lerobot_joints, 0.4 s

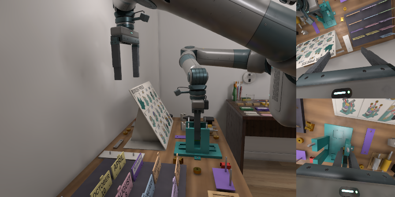R joints 99 15 -107 128 -93 73 -78, 401 -8 51, 0 0 -100, 19 -98 0, 20. L joints 118 30 -99 86 -66 97 -124, 633 166 328, 0 0 -100, 0 100 0, 128. Torso joints 662. Camera 281 793 363, 39 -90 -17, -92 -39 -3
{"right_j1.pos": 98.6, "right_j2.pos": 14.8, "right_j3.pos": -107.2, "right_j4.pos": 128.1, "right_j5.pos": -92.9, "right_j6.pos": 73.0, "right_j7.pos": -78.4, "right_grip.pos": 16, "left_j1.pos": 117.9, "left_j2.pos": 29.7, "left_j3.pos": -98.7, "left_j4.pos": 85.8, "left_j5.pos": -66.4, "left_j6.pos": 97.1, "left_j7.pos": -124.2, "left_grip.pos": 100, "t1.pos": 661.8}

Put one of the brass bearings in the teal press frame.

{"right_j1.pos": 98.9, "right_j2.pos": 14.9, "right_j3.pos": -107.0, "right_j4.pos": 128.1, "right_j5.pos": -92.4, "right_j6.pos": 73.1, "right_j7.pos": -78.5, "right_grip.pos": 28, "left_j1.pos": 117.9, "left_j2.pos": 29.6, "left_j3.pos": -98.7, "left_j4.pos": 85.8, "left_j5.pos": -66.4, "left_j6.pos": 97.1, "left_j7.pos": -124.3, "left_grip.pos": 100, "t1.pos": 661.8}
